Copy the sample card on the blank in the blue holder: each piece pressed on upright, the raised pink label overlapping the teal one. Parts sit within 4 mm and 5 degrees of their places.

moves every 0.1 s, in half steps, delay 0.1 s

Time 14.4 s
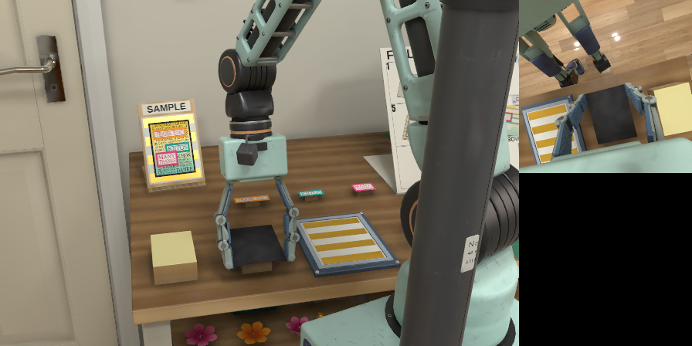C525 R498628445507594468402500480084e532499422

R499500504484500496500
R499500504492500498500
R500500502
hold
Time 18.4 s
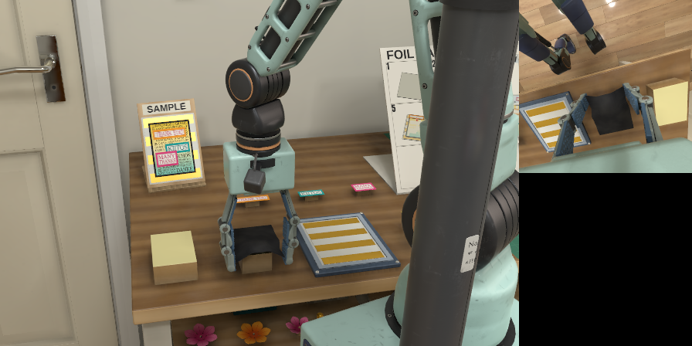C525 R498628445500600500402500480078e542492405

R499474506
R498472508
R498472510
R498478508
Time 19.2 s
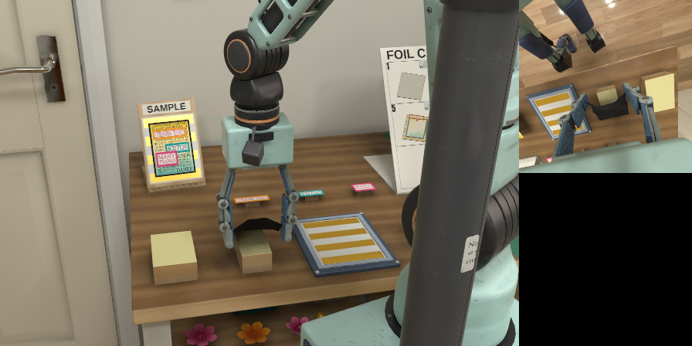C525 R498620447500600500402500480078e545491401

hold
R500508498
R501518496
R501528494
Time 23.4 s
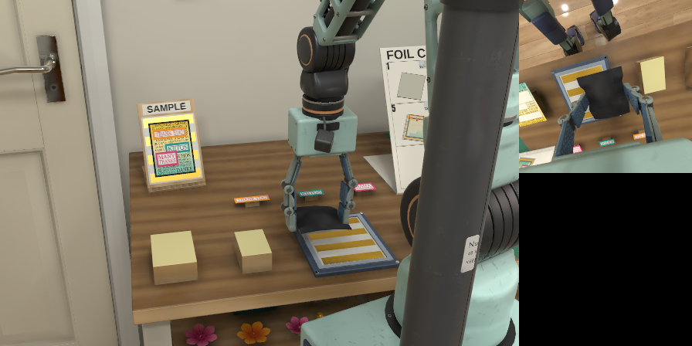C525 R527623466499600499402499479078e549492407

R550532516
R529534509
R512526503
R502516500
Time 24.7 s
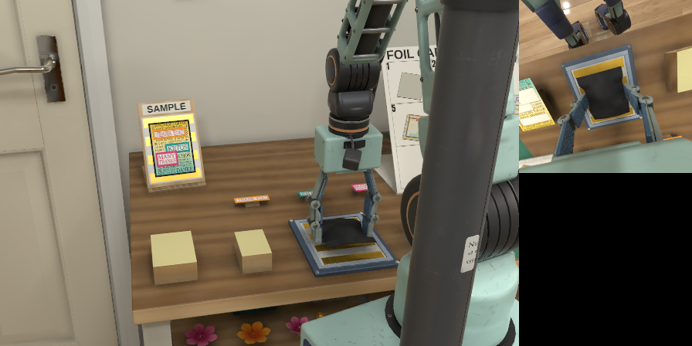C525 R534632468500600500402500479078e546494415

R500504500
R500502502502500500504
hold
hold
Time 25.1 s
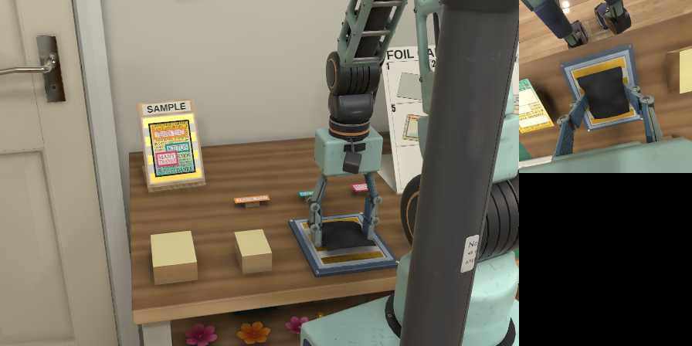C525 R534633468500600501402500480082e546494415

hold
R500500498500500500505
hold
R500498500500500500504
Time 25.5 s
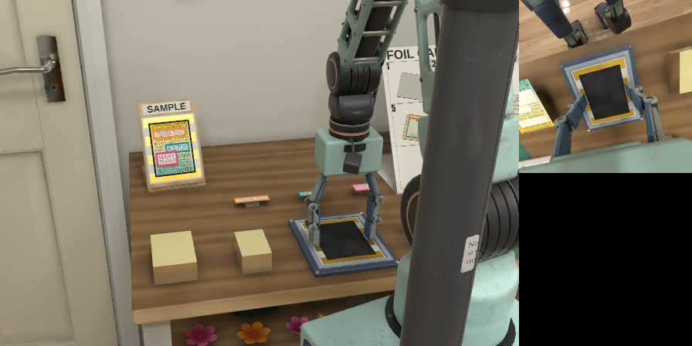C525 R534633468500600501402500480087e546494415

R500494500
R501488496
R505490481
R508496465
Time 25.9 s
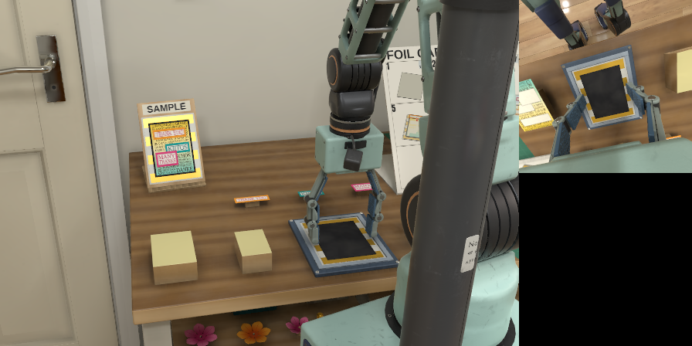C525 R535631466500600501402500480090e547493412

R504500474
hold
R500500500498500500500
hold
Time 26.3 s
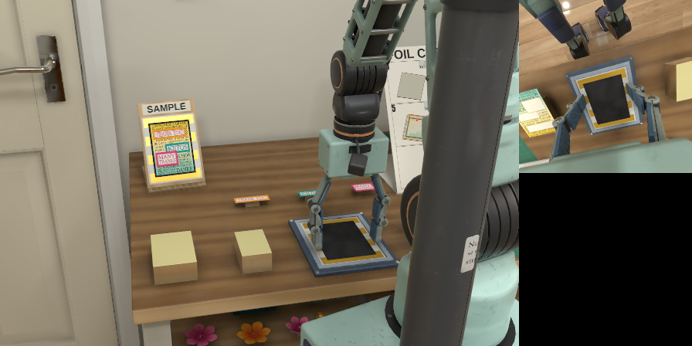C525 R535631463500600500402500480090e549492409

R500500500
R500500500500500500460
R500500500500500500460
R500500500500500500460
R500500500500500500460
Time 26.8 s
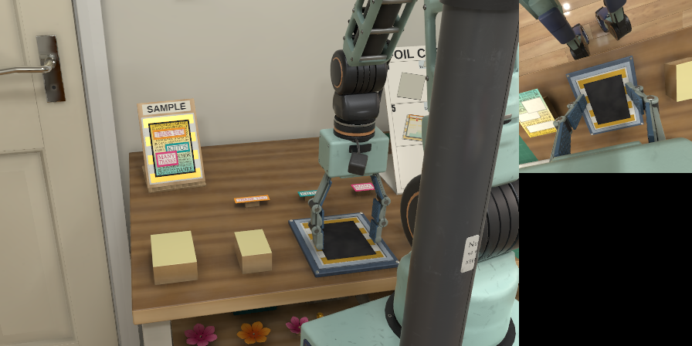C525 R536631463500600500402500480078e548492409

R500500500500500500460
R500500500500500500460
R500500500500500500472
hold
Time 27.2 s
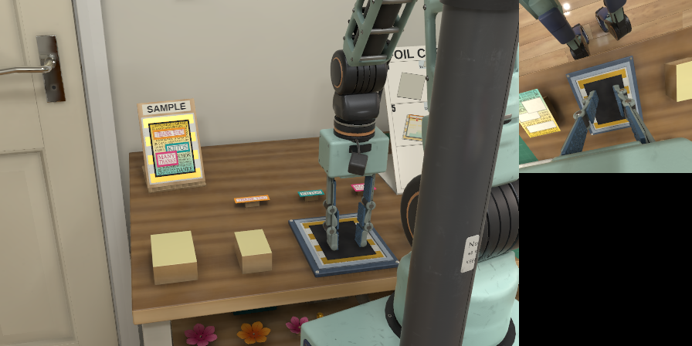C525 R536631463500600500402500480022e548492409

hold
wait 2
R500506500
R500510500
R500512500
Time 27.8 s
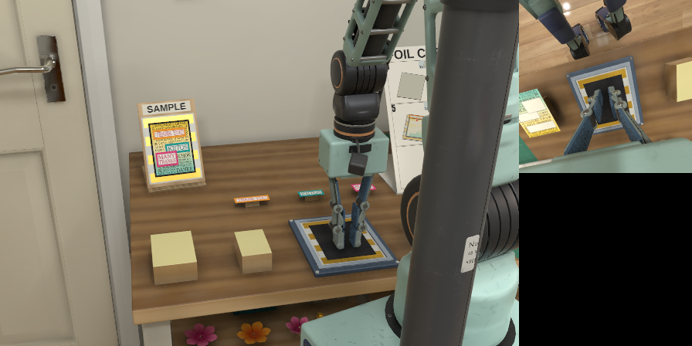C525 R536632463500600500402500480016e548493410

R500510500
R500508500
hold
R500500500
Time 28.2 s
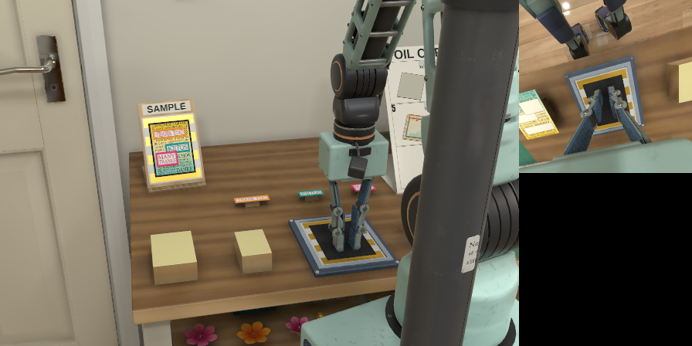C525 R535632463500600500402500480016e548493411

R499492504
R494490525
R490492551
R488500561
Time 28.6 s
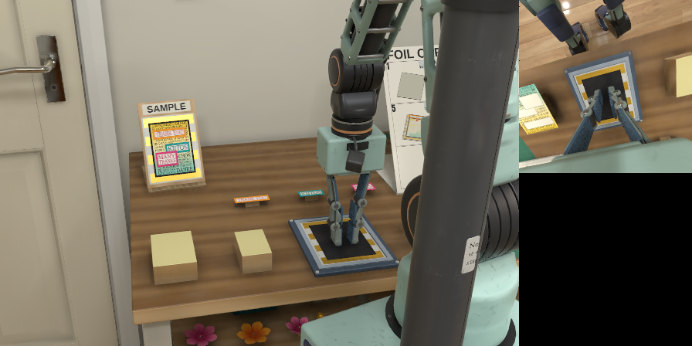C525 R534631469500600500402500480016e547494414

R489506557
R494512535
R498514510
R500510500
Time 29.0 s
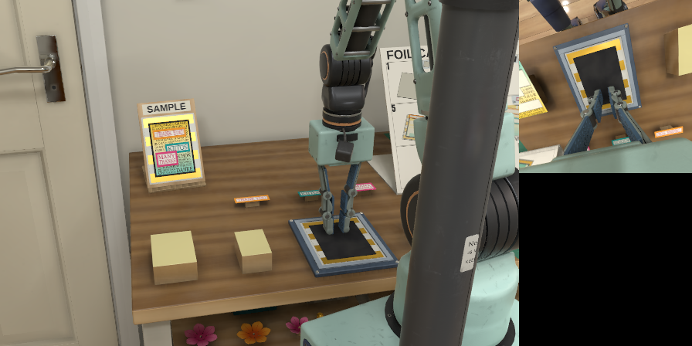C525 R533632477500600500402500480016e544496421

hold
hold
R500496500
R500480500
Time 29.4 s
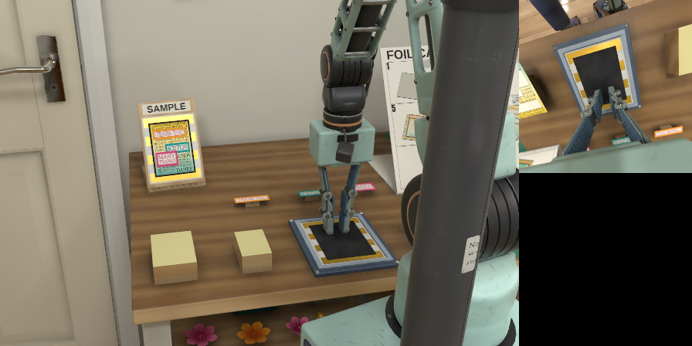C525 R533632477500600500402500480016e544496420

R504454499
R513436497500500500540
R543444494500500500540
R572466492500500500540
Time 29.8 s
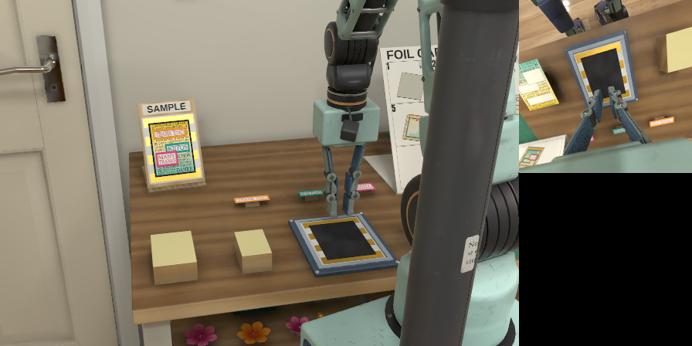C525 R537621476500600500402500480023e549493411

R589484490500500500540
R595496488500500500540
R597500488498500500540
R595500488
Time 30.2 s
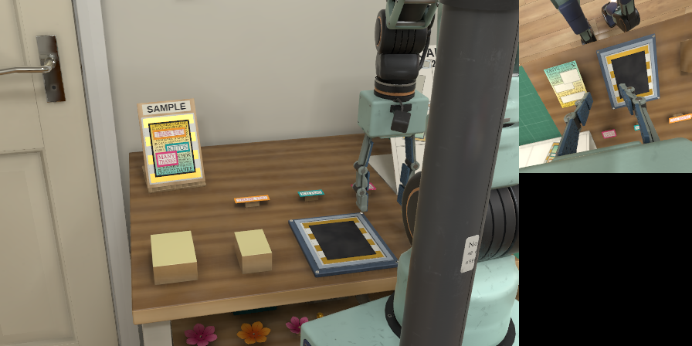C525 R557619474499600500402499480077e554492407

R587502490
R574502491
R549510493
R528516496
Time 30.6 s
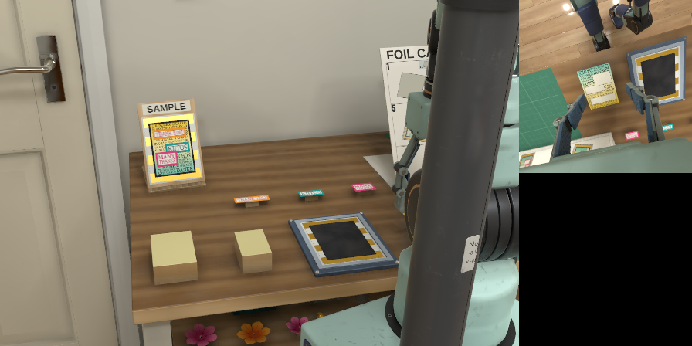C525 R573620472499600500402499479088e556492408

R508514500
R502508500
R500504500
hold
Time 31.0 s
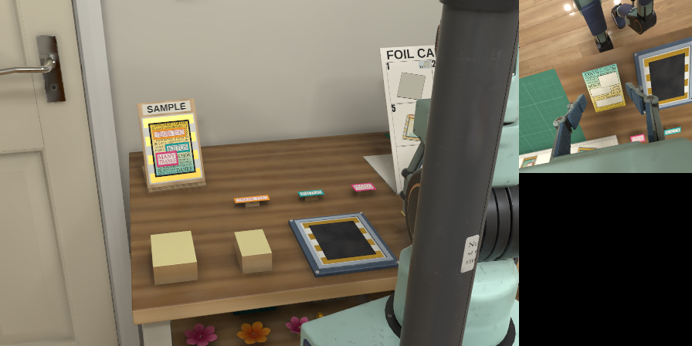C525 R575622472500600500402500480088e556492410

hold
hold
R500514502
R500526502
R500528500
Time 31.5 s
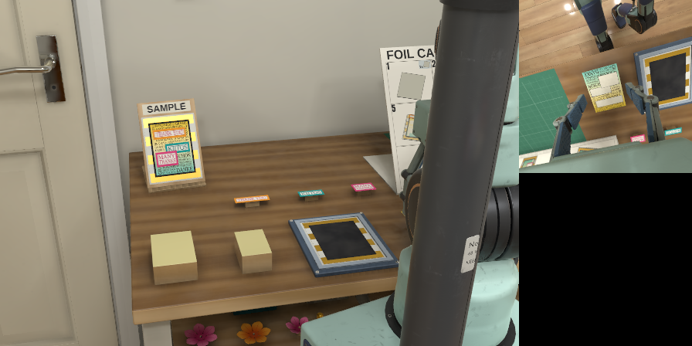C525 R575624472500600500402500479088e556493413

R500522500
R500512500
hold
hold
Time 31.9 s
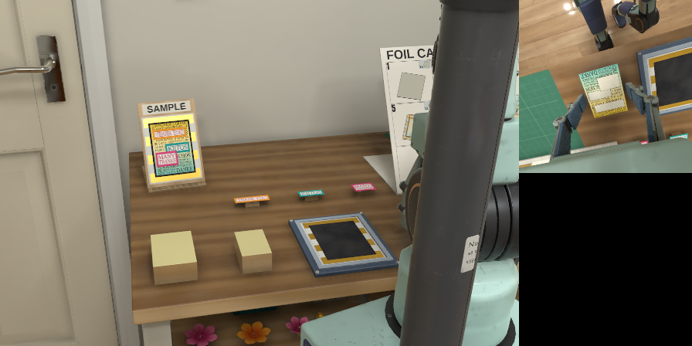C525 R575628472500600500402500480088e556494415

R500500500500500500486
hold
hold
hold
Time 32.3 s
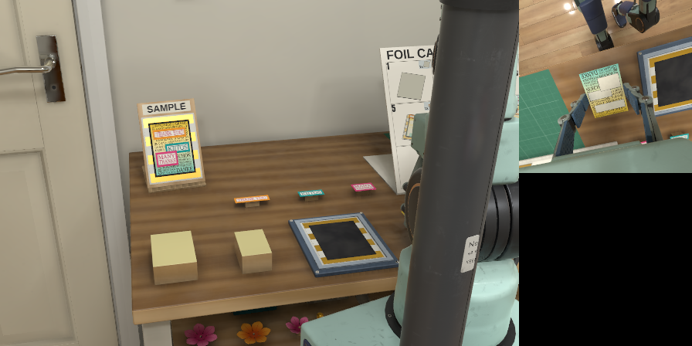C525 R575628472500600500402500480077e556494415

hold
R498500500500500500496
hold
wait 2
R502498500
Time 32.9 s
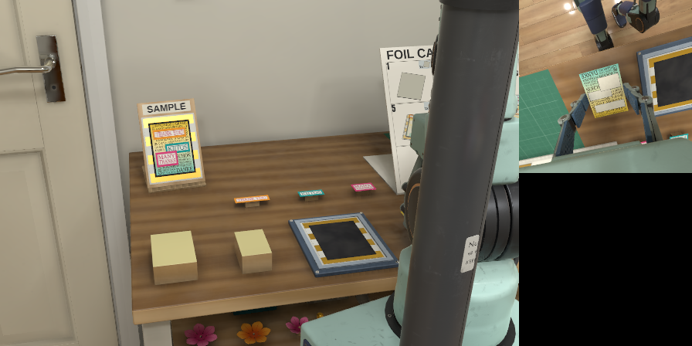C525 R574628472500600500402500479077e556494415

R502494500
R500484500
R494476499
R467478498
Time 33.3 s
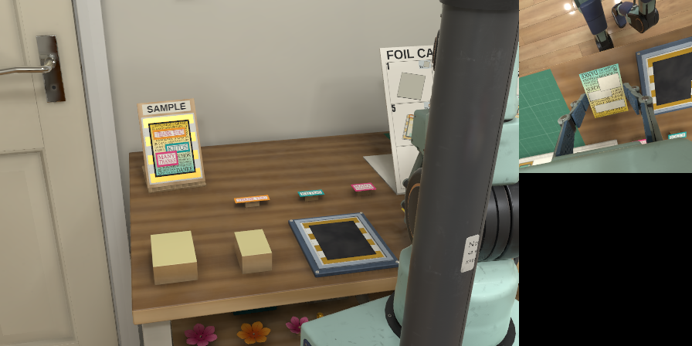C525 R574625472500600500402500480077e556493412

R435484497
R410490497500500500500
R399496495
R397500494
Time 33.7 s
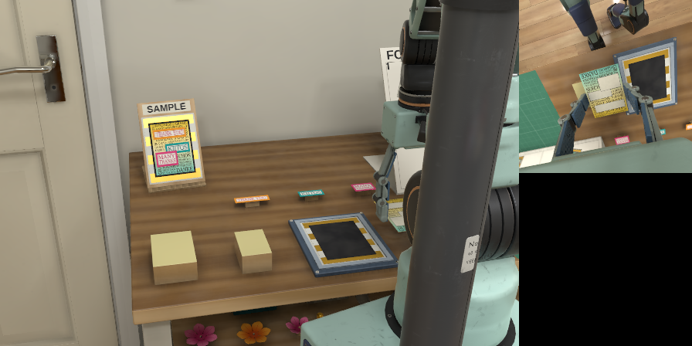C525 R556622471501600500402501480077e553492407

R396504496
R406516496
R423528496
R457534498
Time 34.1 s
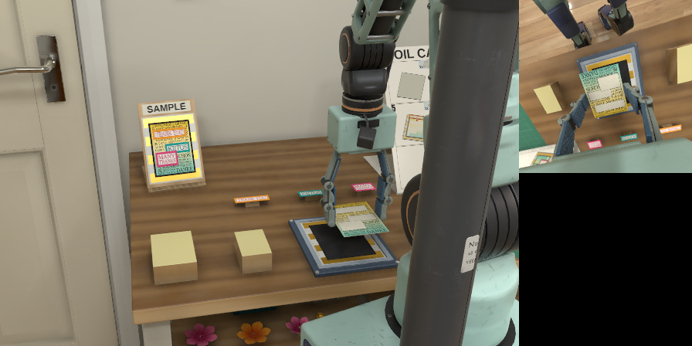C525 R536626470501600500402501480077e549493410

R484532500
R498522501
R502510500
hold
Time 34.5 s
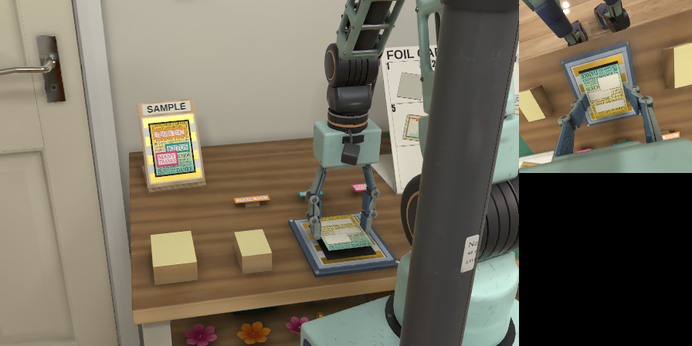C525 R534631470500600500402500480077e547494414

hold
hold
R500506500
R502510500
R502510500
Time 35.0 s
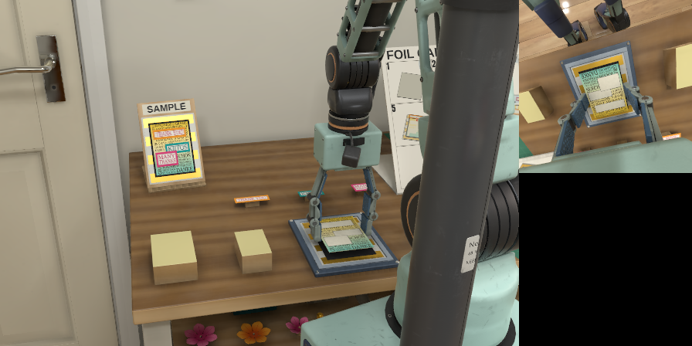C525 R534632470500600500402500480077e546494415

R500506500
R500504500
R500502500500500500510
R500500500500500500503
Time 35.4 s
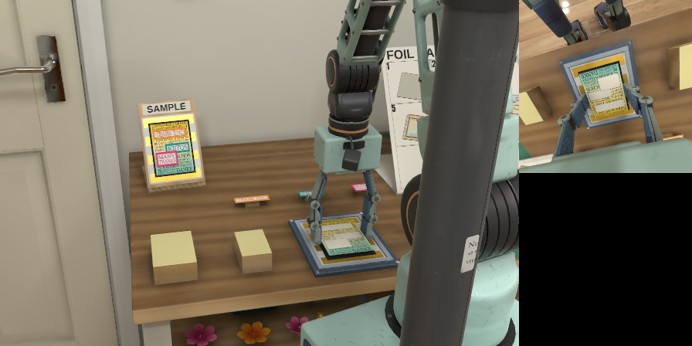C525 R534633470500600500402500480077e546494416

R500500500500500500506
R500494500
R500488500
R500488500
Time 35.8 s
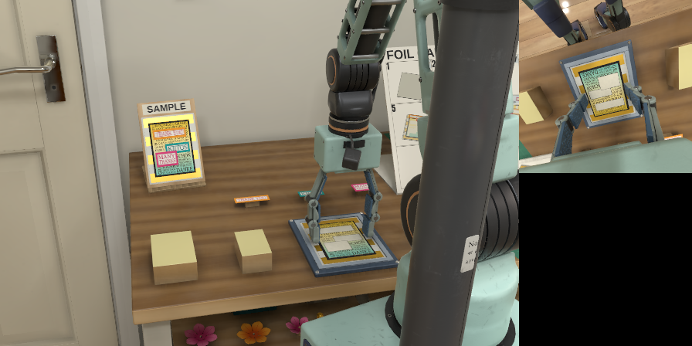C525 R534631470500600500402500480083e546494415

R500494500
hold
hold
R500500500500500500460
R500500500500500500460
